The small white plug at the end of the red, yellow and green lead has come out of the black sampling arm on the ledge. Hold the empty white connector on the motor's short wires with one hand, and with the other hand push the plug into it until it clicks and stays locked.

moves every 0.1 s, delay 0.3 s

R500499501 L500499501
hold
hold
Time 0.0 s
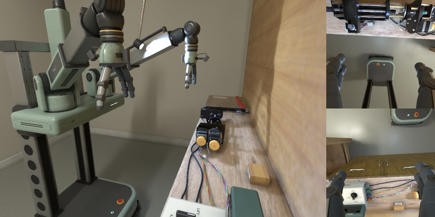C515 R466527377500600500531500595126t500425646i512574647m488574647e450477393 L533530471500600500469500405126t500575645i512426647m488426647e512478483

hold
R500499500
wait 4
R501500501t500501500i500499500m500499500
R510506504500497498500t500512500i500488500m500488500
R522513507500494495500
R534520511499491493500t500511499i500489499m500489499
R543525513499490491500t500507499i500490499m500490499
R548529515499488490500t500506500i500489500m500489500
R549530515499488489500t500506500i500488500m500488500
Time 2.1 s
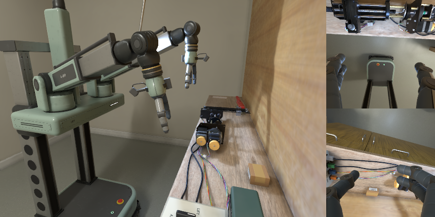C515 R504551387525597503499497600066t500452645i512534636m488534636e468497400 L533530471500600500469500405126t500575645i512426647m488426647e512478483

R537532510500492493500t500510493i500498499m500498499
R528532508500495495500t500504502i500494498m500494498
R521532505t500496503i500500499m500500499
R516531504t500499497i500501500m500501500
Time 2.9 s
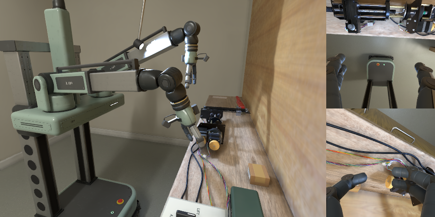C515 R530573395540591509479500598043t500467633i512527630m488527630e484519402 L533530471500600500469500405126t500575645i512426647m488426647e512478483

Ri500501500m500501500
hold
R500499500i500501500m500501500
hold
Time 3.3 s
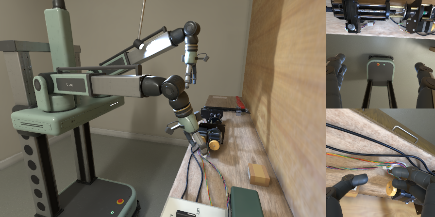C515 R532578395540591509479500598039t500471630i512527630m488527630e486523403 L533530471500600500469500405126t500575645i512426647m488426647e512478483

hold
hold
R500498500
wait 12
R499499500501505501500 L500507496499499497500t500495500i500506500m500506500
R499499498502510501500 L501516492499498494500t500488500i500512500m500512500
R499499497503515501500 L502525487498498490500t500488500i500512500m500512500
R500499495503519501500 L502531484497497487500t500490500i500511500m500511500
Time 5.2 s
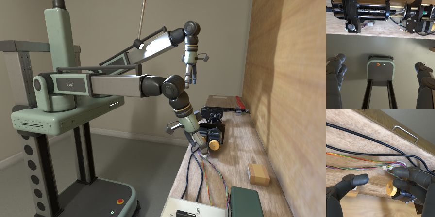C515 R532578395540591509479500598040t500471630i512528630m488528630e486523403 L533530471500600500469500405126t500575645i512426647m488426647e512478483

R500498495503521501500 L502533481496498486500t500493500i500511500m500511500
R500498495503522502500 L501532481495498485500t500495500i500511500m500511500
R499499495504522502500 L500530480495498485500t500495500i500511500m500511500
R499499494504522502500 L498529481495498485500t500494500i500511498m500511498
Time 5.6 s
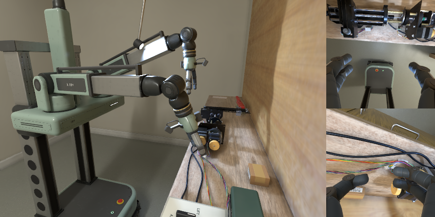C515 R532578394540592505495497600040t500471630i512528630m488528630e486523404 L534538467510599498472501404106t500562646i512439647m488439647e507485481

R499499494504522501500 L497527481494499486500t500492499i500511493m500511493
R500499495504522501500 L496525481494500486500t500491499i500512488m500512488
R500499496504521502500 L495522481493501486500t500491498i500512486m500512486
R501499497504521502500 L493520481493501486500t500491495i500511490m500511490
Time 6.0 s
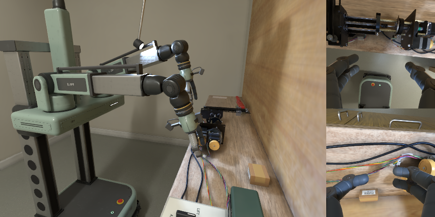C515 R532578392538592499522493597040t500471630i512528630m488528630e487522405 L534549460528596493474501403086t500556646i512453647m488453647e498496478

R501500498504522502500 L491518482493502486500t500491492i500511495m500511495
R502501500504522502500 L489516482492502487500t500490488i500510498m500510498
R502501501504522502500 L487514482492503487500t500489489
R502501501503522502500 L486512482491503488500t500490492i500505500m500505500
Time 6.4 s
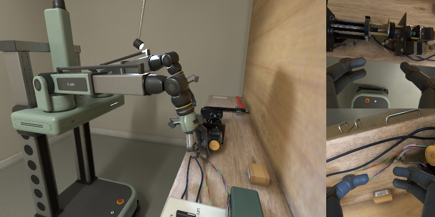C515 R532578390535593493547489588040t500471630i512528630m488528630e488522406 L533558453543589486474498404059t500544644i512469632m488469632e488507477

R502501501503522501500 L484511483491504488500t500492496i500505500m500505500
R502501500504522501500 L482509483491505488500t500494499
R502501501504521501500 L480507483491505489500t500495500
R502501500504521502500 L479505483490506490500t500496500
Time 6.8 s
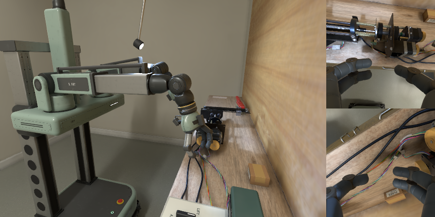C515 R532578390530595489569486571040t500471630i512528630m488528630e491521408 L529563446556579477470493405036t500531631i512478630m488478630e477517477

R502501501504522502500 L477504484490506490500t500493498i500504498m500504498
R503501500504522502500 L475503484490507490500t500495500i500501500m500501500
R502501501504522502500 L473501485490507491500t500496499i500503499m500503499
R502501501504522502500 L473500486490508492500t500499501i500498501m500498501
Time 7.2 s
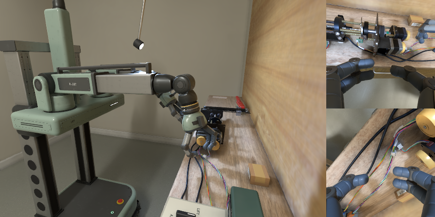C515 R533579390526596486585485550040t500471630i512528630m488528630e495522409 L523566439565568465463487408025t500524629i512482630m488482630e466525479

R502500501504521502500 L479500490492506494500
R502500500503520501500 L485500493495504496500i500498501m500498501
R502500500503516501500 L492499496
R501500500502511501500 L497499499499501499500
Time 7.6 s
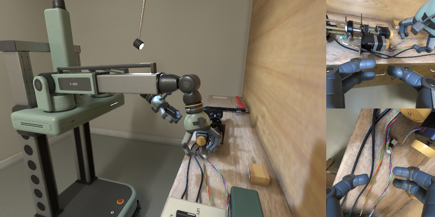C515 R534580389519597484596485524040t500471630i512528630m488528630e499521410 L514566433568555452454481413018t500519629i512484630m488484630e456532482

R501500500501506501500
hold
L500499500
hold
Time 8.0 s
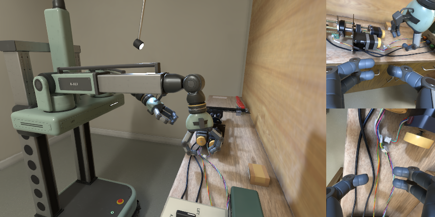C515 R534580389514598485599486503040t500471630i512528630m488528630e503521409 L510566431568550447450479416020t500519629i512482631m488482631e453534483

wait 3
L500499501
hold
hold
Rt500498502i500502502m500502502
Rt500491508i500511510m500511510
Rt500472516i500528516m500528516
Rt500463514i500534514m500534514
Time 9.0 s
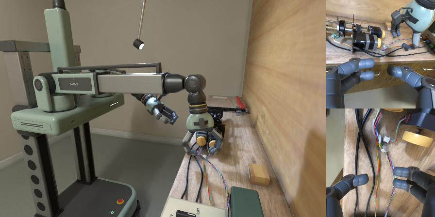C515 R534580389514598484599486501040t500471630i512528630m488528630e503521409 L510566431568550447450479416020t500519629i512482631m488482631e453534483

Rt500466507i500530507m500530507
Rt500479500
Rt500490499i500511499m500511499
Ri500505499m500505499
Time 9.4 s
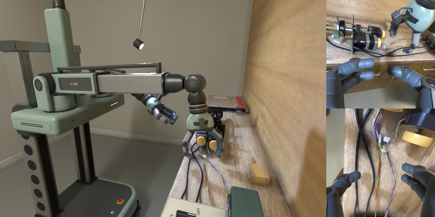C515 R534580389514598484599486501090t500446645i512554646m488554646e503521409 L510566431568550447450479416020t500519629i512482631m488482631e453534483

hold
Rt500512500i500488500m500488500
Ri500488500m500488500
Rt500511499i500489499m500489499
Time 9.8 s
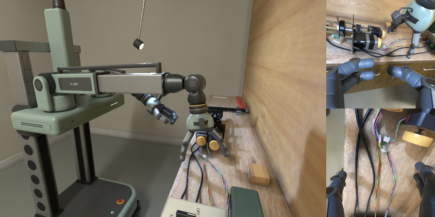C515 R534580389514598484599486501126t500425646i512573647m488573647e503521409 L510566431568550447450479416020t500519629i512482631m488482631e453534483

Rt500507499i500490499m500490499
Rt500506500i500489500m500489500
Rt500506500i500488500m500488500
Rt500506500i500488500m500488500
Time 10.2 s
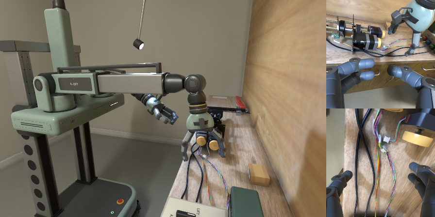C515 R534580389514598484599486501106t500438646i512560647m488560647e503521409 L510566431568550447450479416020t500519629i512482631m488482631e453534483

Rt500507500i500488500m500488500
Rt500508500i500488500m500488500
Rt500509500i500488500m500488500
Rt500509500i500488500m500488500
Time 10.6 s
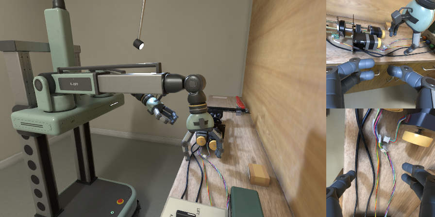C515 R534580389514598484599486501084t500445646i512546646m488546646e503521409 L510566431568550447450479416020t500519629i512482631m488482631e453534483

Rt500509500i500488500m500488500
Rt500509500i500488500m500488500
Rt500511500i500488500m500488500
Rt500512500i500488500m500488500
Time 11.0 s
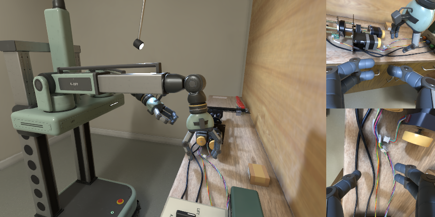C515 R534580389514598484599486501060t500455646i512532647m488532647e503521409 L510566431568550447450479416020t500519629i512482631m488482631e453534483

Rt500512500i500489500m500489500
Rt500513500i500495500m500495500
Rt500513500i500496500m500496500
Rt500513500
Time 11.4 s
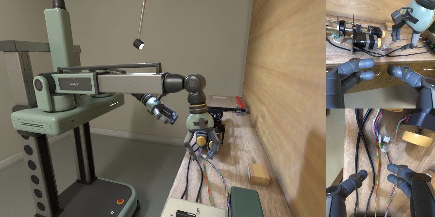C515 R534580389514598484599486501034t500468646i512519647m488519647e503521409 L510566431568550447450479416020t500519629i512482631m488482631e453534483

Rt500505498i500494498m500494498
Rt500505500i500499500m500499500
Rt500507497i500495498m500495498
Rt500502501i500501501m500501501
